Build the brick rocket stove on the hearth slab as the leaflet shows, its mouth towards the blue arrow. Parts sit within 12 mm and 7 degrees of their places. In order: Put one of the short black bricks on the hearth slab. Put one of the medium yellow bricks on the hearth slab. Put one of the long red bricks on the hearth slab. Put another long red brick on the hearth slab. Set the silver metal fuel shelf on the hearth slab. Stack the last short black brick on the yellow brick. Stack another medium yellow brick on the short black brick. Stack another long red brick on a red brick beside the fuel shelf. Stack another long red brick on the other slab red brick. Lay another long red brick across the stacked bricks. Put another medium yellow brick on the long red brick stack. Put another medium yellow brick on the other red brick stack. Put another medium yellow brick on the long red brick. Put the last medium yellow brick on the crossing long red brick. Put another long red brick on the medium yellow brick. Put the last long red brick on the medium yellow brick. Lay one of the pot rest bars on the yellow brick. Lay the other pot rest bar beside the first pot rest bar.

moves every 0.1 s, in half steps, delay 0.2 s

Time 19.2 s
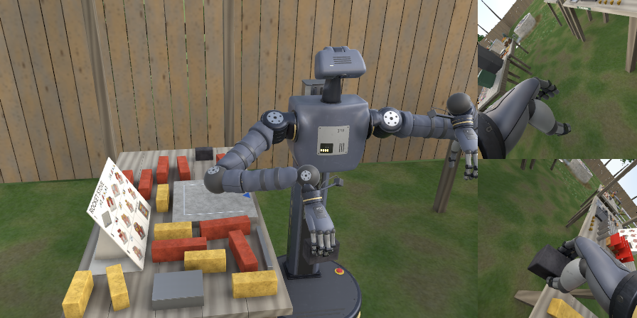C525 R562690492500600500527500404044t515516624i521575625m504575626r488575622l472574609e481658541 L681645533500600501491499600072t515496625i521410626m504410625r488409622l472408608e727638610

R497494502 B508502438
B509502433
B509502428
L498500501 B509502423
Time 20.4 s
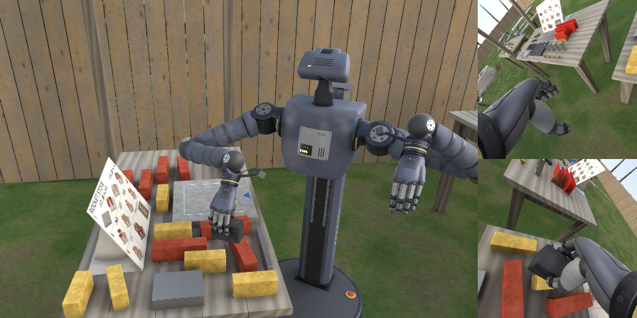C525 R488690521500600500465500406044t515516624i521575625m504575626r488575622l472574609e451658606 L608645485500600501551499586072t515496625i521410626m504410625r488409622l472408608e692638521

B512501406
B512501405
B512501405
B512501407
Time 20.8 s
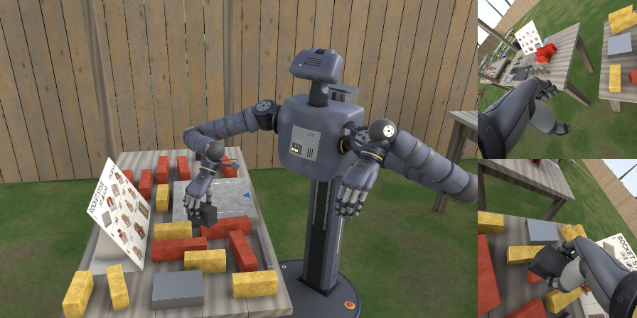C525 R465690545500600500443500418044t515516624i521575625m504575626r488575622l472574609e451658637 L572645479500600501571499570072t515496625i521410626m504410625r488409622l472408608e662639493

B512501408
B512501411
B512501414
B512501417
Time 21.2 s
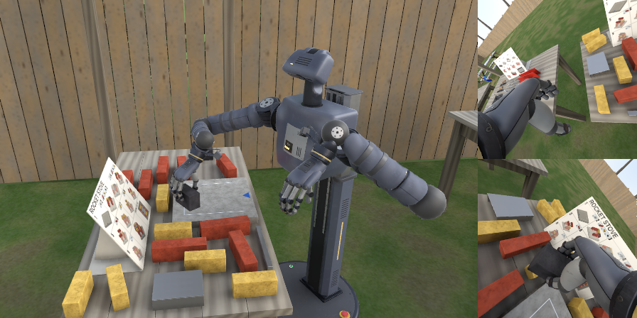C525 R449690574500600500424500435044t515516624i521575625m504575626r488575622l472574609e459658667 L536645484501600501586499550072t515496625i521410626m504410625r488409622l472408608e627639474

B512501420
B511502424
Rt500532491r500496500 B510502428
B510502433
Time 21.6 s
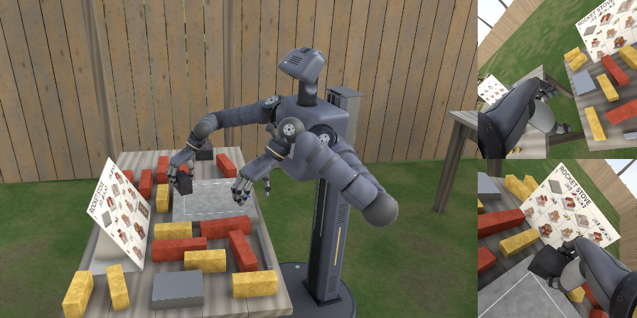C525 R442690603500600500411500454044t515516624i521575625m504575626r488575622l472574609e472658691 L506645495501600501596499530072t515496625i521410626m504410625r488409622l472408608e591639465

L504498499 B509502438
B508502443
R502496499 B507502449
B507502456
